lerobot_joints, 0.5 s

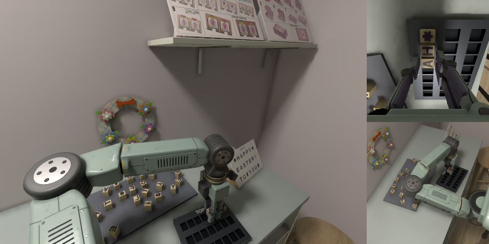R joints -12 105 82 120 73 89 -11, 488 -312 42, 0 0 -100, -99 13 0, 31. Torso joints 618. Base. Camera 235 -48 532, 78 -48 -41, -52 -85 0
{"j1.pos": -12.3, "j2.pos": 105.1, "j3.pos": 82.4, "j4.pos": 120.3, "j5.pos": 73.2, "j6.pos": 88.7, "j7.pos": -11.4, "grip.pos": 25, "t1.pos": 618.2, "forward.pos": 0.0, "left.pos": 0.0, "turn_left.pos": 0.0}

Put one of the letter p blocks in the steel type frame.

{"j1.pos": -18.2, "j2.pos": 107.1, "j3.pos": 77.9, "j4.pos": 120.5, "j5.pos": 69.2, "j6.pos": 91.2, "j7.pos": -11.9, "grip.pos": 25, "t1.pos": 618.2, "forward.pos": 0.0, "left.pos": 0.0, "turn_left.pos": 0.0}
